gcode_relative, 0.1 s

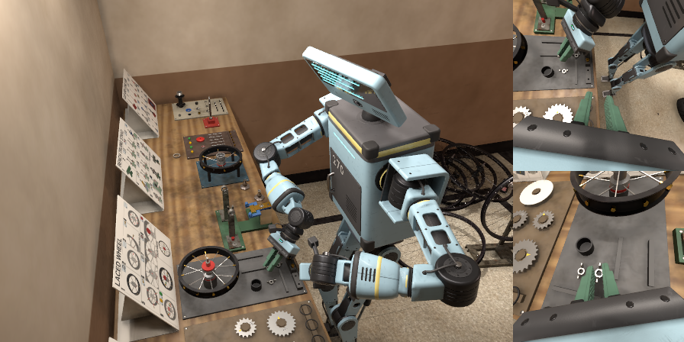R 402 124 43, 62 23 -75, 35 -94 1, 15. L 307 307 178, -15 -59 -79, -96 27 -1, 23. Base. Camera 678 1087 1166, -19 -79 -58, -97 25 -1

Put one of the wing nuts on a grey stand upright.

T1 G91 G1 X0.2 Y-10.7 Z17.7 A-0.9 B0.9 C2.7 S0.0
